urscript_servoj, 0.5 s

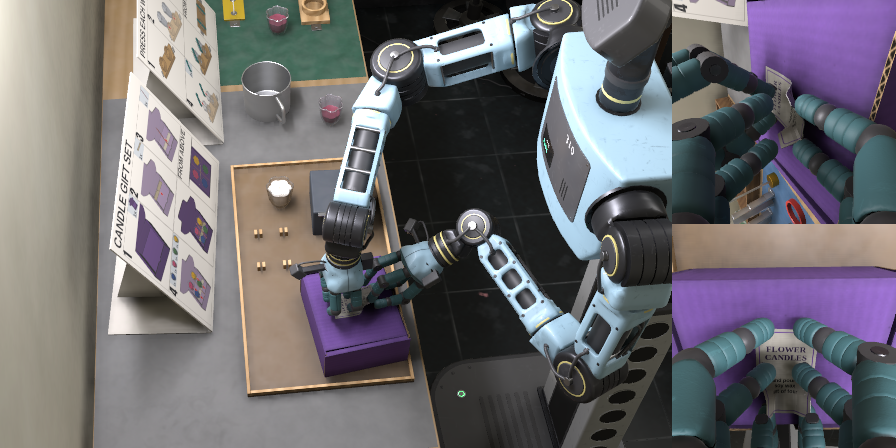R joints 76 7 -97 74 -103 77 -27, 473 26 101, 2 0 -100, 12 -99 0, 12, tips 19 -14 131, 19 14 131, -19 14 131, -19 -14 131. L joints 2 11 -63 111 -47 -84 71, 409 17 106, 83 12 -55, -54 -8 -84, 14, tips 19 15 131, 19 -15 131, -19 -12 130, -19 15 131. Torso joints 794. Base. Camera 658 1068 1663, -10 -61 -79, -99 13 2
servoj([1.3252, 0.1193, -1.6988, 1.2954, -1.7904, 1.3500, -0.4700]) # right
rq_move(228) # right
set_thumb([0.019, -0.014, 0.131]) # right
set_index([0.019, 0.014, 0.131]) # right
set_middle([-0.019, 0.014, 0.131]) # right
set_ring([-0.019, -0.014, 0.131]) # right
servoj([0.0411, 0.1888, -1.1063, 1.9383, -0.8212, -1.4579, 1.2322]) # left
rq_move(224) # left
set_thumb([0.019, 0.015, 0.131]) # left
set_index([0.019, -0.015, 0.131]) # left
set_middle([-0.019, -0.012, 0.130]) # left
set_ring([-0.019, 0.015, 0.131]) # left
set_torso([0.794])
set_base([0.000, 0.000, 0.0000])

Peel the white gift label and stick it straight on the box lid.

servoj([1.3153, 0.1150, -1.7051, 1.2855, -1.7968, 1.3396, -0.4726]) # right
servoj([0.0412, 0.1874, -1.1066, 1.9368, -0.8215, -1.4579, 1.2329]) # left
rq_move(225) # left
set_thumb([0.019, 0.014, 0.131]) # left
set_index([0.019, -0.014, 0.130]) # left
set_ring([-0.019, 0.016, 0.131]) # left
